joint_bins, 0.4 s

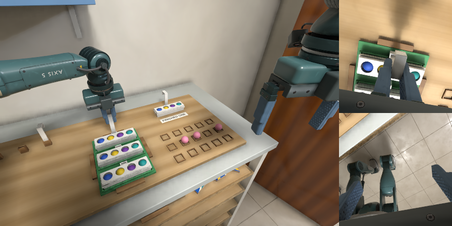R joints 129 65 -96 122 -60 105 -119, 323 -258 256, 0 0 -100, 0 -100 0, 110. L joints 101 23 -103 70 -83 83 -114, 582 139 105, 10 3 -99, 34 -94 0, 13. Torso joints 356. Base. Camera 116 -10 450, 81 -10 -58, -12 -99 0

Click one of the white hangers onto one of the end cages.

128 128 128 128 128 128 128 255 124 128 127 127 126 124 128 20 128 128 128 128
